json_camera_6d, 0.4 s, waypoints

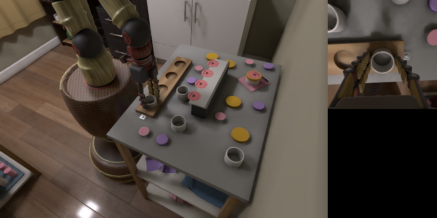R -57 -41 772, 8 65 75, -47 69 -55, 59. Base. Camera 601, -7 -65 -76
{"arm": {"position": [-0.057, -0.041, 0.772], "rotation": [0.878, 0.315, -0.361, -0.473, 0.690, -0.548], "gripper": 0.059}, "base": [0.000, 0.000, 0.000]}

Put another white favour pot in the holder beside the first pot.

{"arm": {"position": [-0.057, -0.050, 0.760], "rotation": [0.878, 0.315, -0.361, -0.473, 0.690, -0.548], "gripper": 0.062}, "base": [0.000, 0.000, 0.000]}
